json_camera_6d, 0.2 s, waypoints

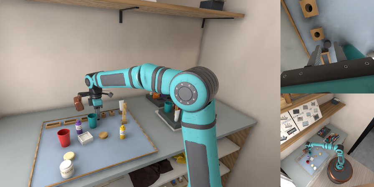R -261 130 906, -5 91 42, 43 40 -81, 37. Camera 557, 5 -91 -42
{"arm": {"position": [-0.261, 0.130, 0.906], "rotation": [0.902, -0.138, 0.408, 0.428, 0.402, -0.809], "gripper": 0.037}}

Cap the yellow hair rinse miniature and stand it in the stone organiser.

{"arm": {"position": [-0.262, 0.145, 0.914], "rotation": [0.901, -0.139, 0.411, 0.430, 0.402, -0.808], "gripper": 0.036}}
